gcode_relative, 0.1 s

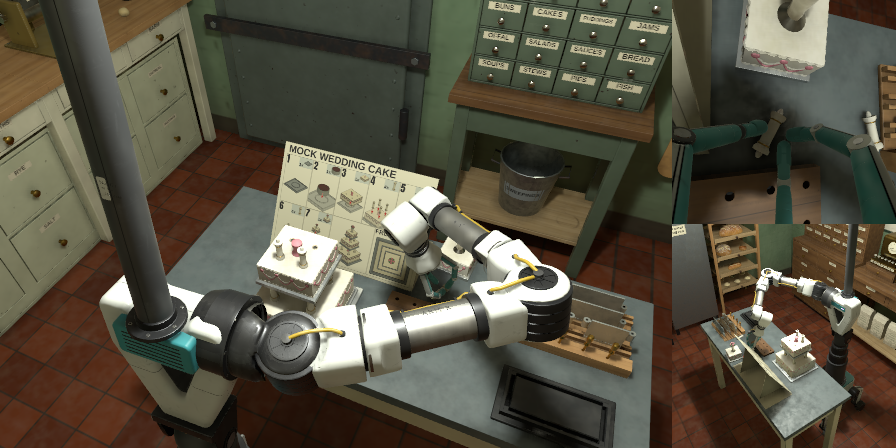R 545 -373 43, 28 -34 -90, -54 -83 14, 17, tips 0 -27 199, 8 5 199, -7 4 200. Base. Camera -327 -438 1098, 66 26 -70, 35 -94 -3

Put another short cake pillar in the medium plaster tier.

G91 G1 X0.1 Y0.0 Z-5.0 A0.0 B0.0 C0.0 S16.9
